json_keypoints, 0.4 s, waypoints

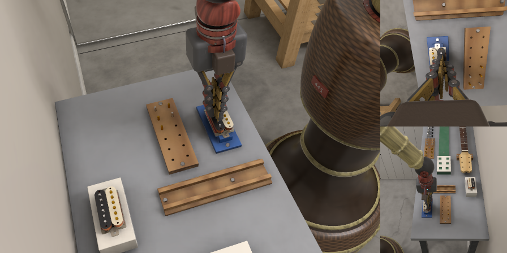R 521 46 69, 1 7 -100, 99 -10 0, 0. Camera 751 464 644, -24 -55 -80, -92 40 0
{"arm": {"points": [520.0, 37.9, 188.5, 510.8, 47.0, 68.8, 530.8, 44.9, 68.8]}}

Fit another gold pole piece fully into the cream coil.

{"arm": {"points": [599.4, 23.6, 199.5, 583.4, 30.5, 79.5, 616.5, 21.1, 79.5]}}
